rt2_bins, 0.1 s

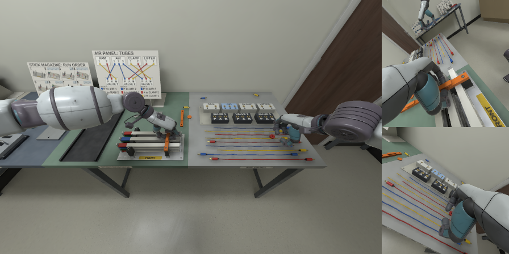R 548 -402 972, -1 0 -100, 100 1 -1, 11, tips 24 36 133, 26 80 135, 9 54 92. L 605 117 897, 0 -1 -100, -2 100 -1, 3, tips 23 -41 133, 29 -72 135, 9 -56 78. Base. Head 0 48. Camera 199 0 1433, 67 0 -74, 0 -100 0

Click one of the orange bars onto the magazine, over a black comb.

0 128 128 128 128 128 128 231 128 128 128 128 128 128 128 128 128 128 128 126 128 128 128 255 127 133 131 127 123 131 128 128 128 128 128 128 128 128
